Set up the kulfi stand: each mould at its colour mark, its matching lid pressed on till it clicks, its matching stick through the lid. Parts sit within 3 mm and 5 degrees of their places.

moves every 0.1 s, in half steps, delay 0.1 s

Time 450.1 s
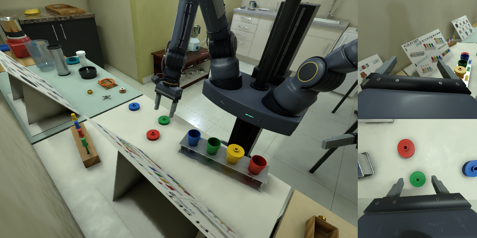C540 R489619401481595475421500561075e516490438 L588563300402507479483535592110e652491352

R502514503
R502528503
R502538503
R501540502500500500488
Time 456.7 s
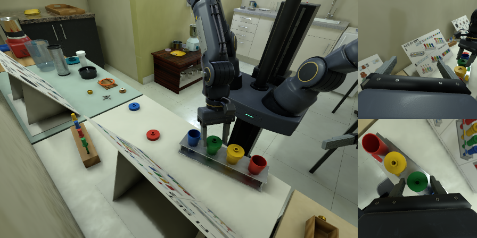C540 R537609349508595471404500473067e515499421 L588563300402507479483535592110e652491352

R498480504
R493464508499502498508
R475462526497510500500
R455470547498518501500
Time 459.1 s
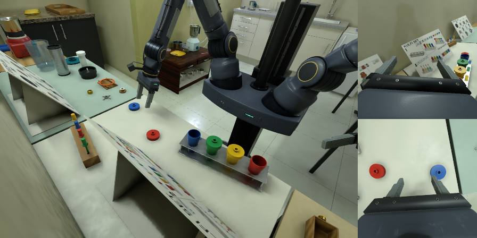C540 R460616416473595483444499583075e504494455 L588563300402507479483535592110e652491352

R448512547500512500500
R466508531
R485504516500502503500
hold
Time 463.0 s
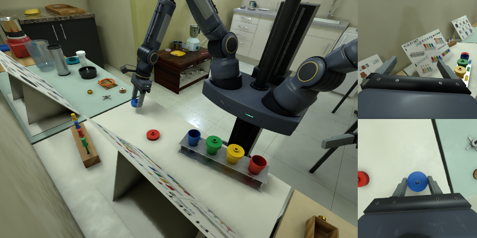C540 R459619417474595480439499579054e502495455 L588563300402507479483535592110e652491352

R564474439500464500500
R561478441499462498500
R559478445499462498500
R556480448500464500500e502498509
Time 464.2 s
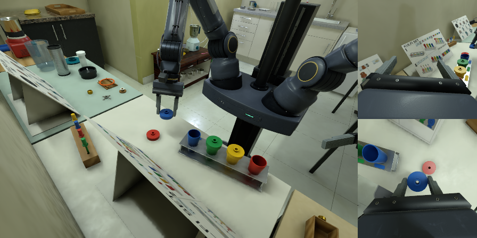C540 R497606380497595468400499507054e505493453 L588563300402507479483535592110e652491352

R566480438499464498500
R569480435500464500500
R572480433500466500500
R572482436499472498500
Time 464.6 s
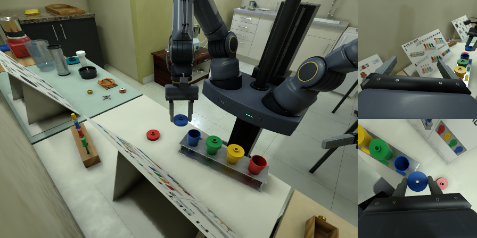C540 R512602366506595468402500480054e504496445 L588563300402507479483535592110e652491352

R555486451499482498500
R536490468
R518494484498498501500
hold
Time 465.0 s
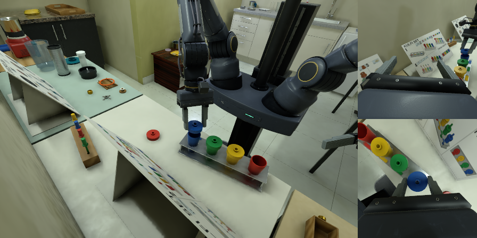C540 R520600358509595469404500472054e505497439 L588563300402507479483535592110e652491352

hold
hold
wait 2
R498498504
hold
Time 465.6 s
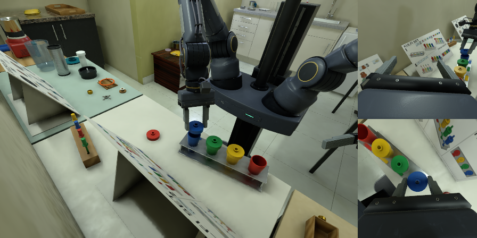C540 R521600358509594468404499472054e505497438 L588563300402507479483535592110e652491352

hold
hold
R500514503
R500528503
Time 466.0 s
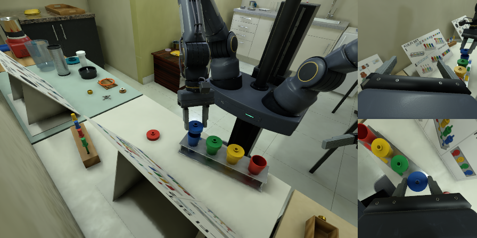C540 R520600358509594468404499472054e505497438 L588563300402507479483535592110e652491352

R501530502
R502526503
R501524504
R500522503
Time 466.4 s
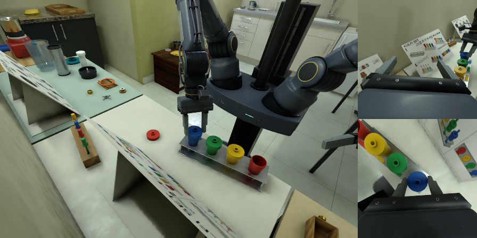C540 R520607358509594468404499472054e504499434 L588563300402507479483535592110e652491352

R500520503
R500518503
hold
hold
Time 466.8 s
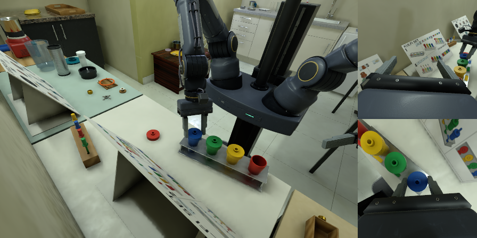C540 R521609358509594467404499472054e504500433 L588563300402507479483535592110e652491352

R499510506503500500510
R499502506503500500512
hold
hold
hold
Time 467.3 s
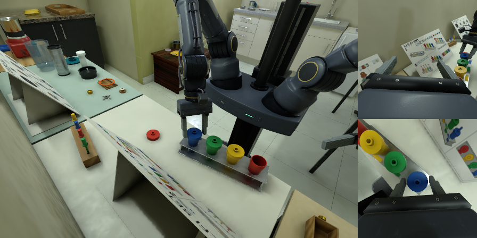C540 R520609358509595469404500472066e504500433 L588563300402507479483535592110e652491352

R500492503
R498476504
R494460505500504500509
R476458515500514500500
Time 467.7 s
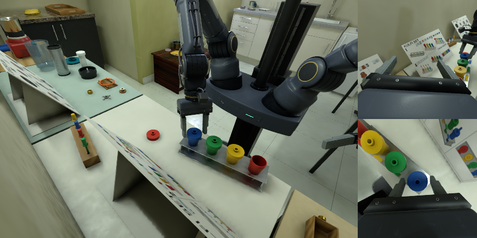C540 R520607358509595469404499472066e505499434 L588563300402507479483535592110e652491352

R458470524499524498500
R446486528499532498500
R444498529500536500500
R444508529500536500500e502494513
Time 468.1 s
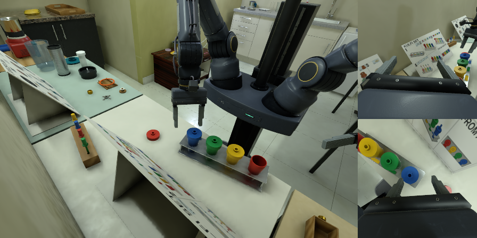C540 R511601363503594467400500492075e507494442 L588563300402507479483535592110e652491352

R446516528498536501500e500498507
R443524528498538501500e502500496
R446528525500536500500e505500486
R446534525500536500500e503504480
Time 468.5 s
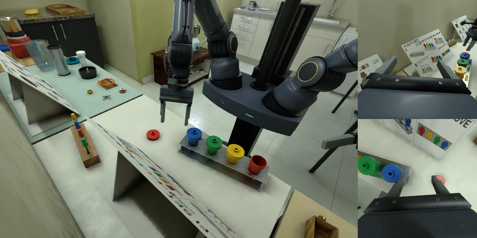C540 R499605368494594467402500519075e507494442 L588563300402507479483535592110e652491352

R445536527500536500500
R442542529498536501500
R439546529498532501500
R450538523500522500500
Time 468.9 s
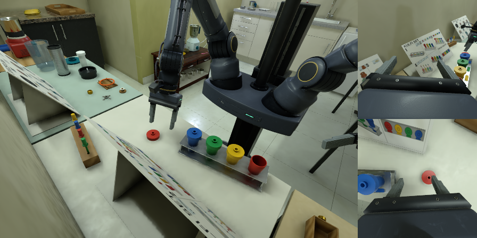C540 R486614374485594470410500545075e506497437 L588563300402507479483535592110e652491352

R463526518500514500500
R483514510
hold
hold
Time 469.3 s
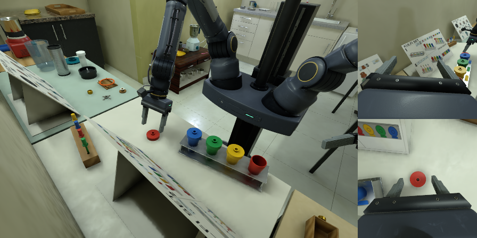C540 R480619376483594471415501552075e504499435 L588563300402507479483535592110e652491352

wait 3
R501498502
hold
hold
R501514502
R501528502501502502500
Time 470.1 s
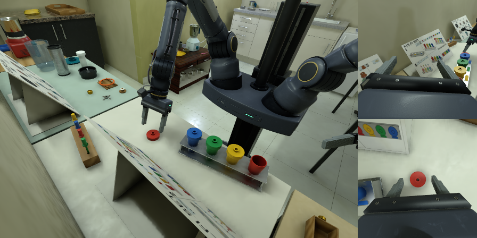C540 R480619376483594471415500552075e504500434 L588563300402507479483535592110e652491352

R501538502
R501540502498500501488
R500534503
R500524503
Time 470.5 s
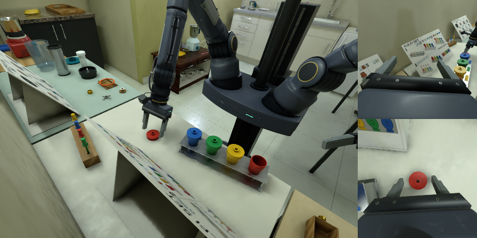C540 R480628376482594471415500552075e505503426 L588563300402507479483535592110e652491352

R501512502
R501504502
hold
R500498503500500500460
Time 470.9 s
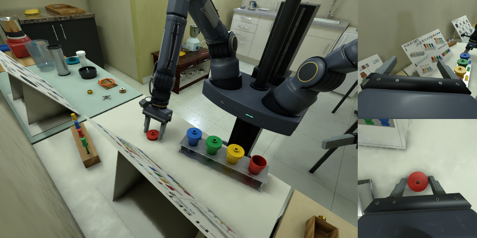C540 R480630376482594471415500552063e505504424 L588563300402507479483535592110e652491352

R500498503500500500460
R500498503500500500490
R501500502500500500490
R501500502500500500490
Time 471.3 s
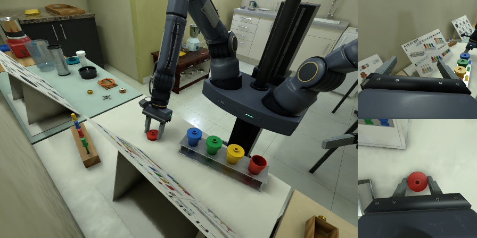C540 R480630376482594471415500552054e505504424 L588563300402507479483535592110e652491352

hold
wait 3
R501478502
R506454498
R526434488500494500500
